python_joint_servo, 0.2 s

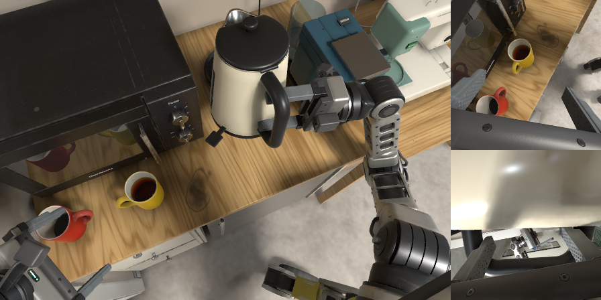R joints -5 46 61 133 103 -66 -102, 355 -347 329, 86 51 1, 1 0 -100, 92. L joints 113 7 -99 41 139 -82 94, 565 -28 279, 0 -58 -81, -85 43 -31, 110. Torso joints 410. Camera 332 -82 790, 13 -34 -93, -93 -38 1
right.servo_j([-0.080, 0.810, 1.057, 2.320, 1.795, -1.152, -1.777])
right.gripper.move(0.092)
left.servo_j([1.972, 0.121, -1.726, 0.724, 2.421, -1.430, 1.642])
left.gripper.move(0.110)
torso.move(0.410)

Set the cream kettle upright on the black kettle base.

right.servo_j([-0.087, 0.815, 1.103, 2.312, 1.673, -1.130, -1.783])
right.gripper.move(0.110)
left.servo_j([1.973, 0.127, -1.726, 0.734, 2.420, -1.426, 1.644])
